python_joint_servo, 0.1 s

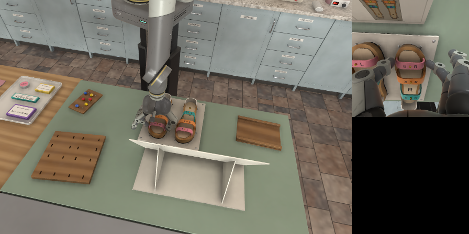R joints -51 54 -8 117 31 13 80, 379 303 61, 0 0 -100, 33 -94 0, 73, tips 0 -49 175, 30 96 176, 0 48 177, -30 97 176. Torso joints 958. Base. Camera 919 665 847, -59 -30 -75, -51 86 6
arm.servo_j([-0.884, 0.949, -0.134, 2.034, 0.534, 0.226, 1.402])
arm.gripper.move(0.073)
arm.move_thumb(0.000, -0.049, 0.175)
arm.move_index(0.030, 0.096, 0.176)
arm.move_middle(0.000, 0.048, 0.177)
arm.move_ring(-0.030, 0.097, 0.176)
torso.move(0.958)
base.move(0.000, 0.000, 0.000)

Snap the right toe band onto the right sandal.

arm.servo_j([-0.907, 0.900, -0.159, 2.060, 0.521, 0.259, 1.402])
arm.gripper.move(0.083)
arm.move_thumb(0.000, -0.055, 0.175)
arm.move_index(0.030, 0.119, 0.162)
arm.move_middle(0.000, 0.052, 0.177)
arm.move_ring(-0.030, 0.116, 0.165)
